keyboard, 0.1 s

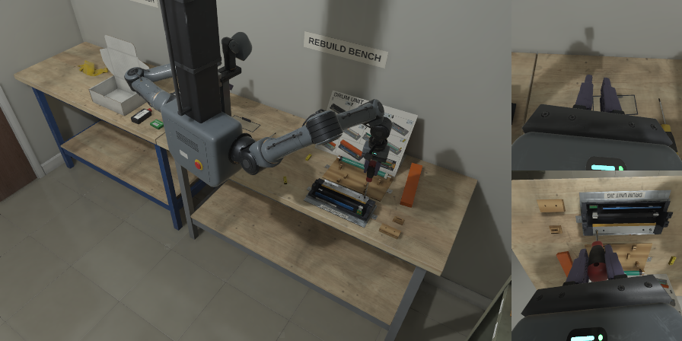R 448 1102 1206, 0 100 0, -91 0 41, 31. L -163 1123 1913, 53 64 56, 72 0 -69, 18. Base. Camera 1316, -1 67 74, 100 2 0

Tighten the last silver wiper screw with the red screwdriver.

R> q11 x9
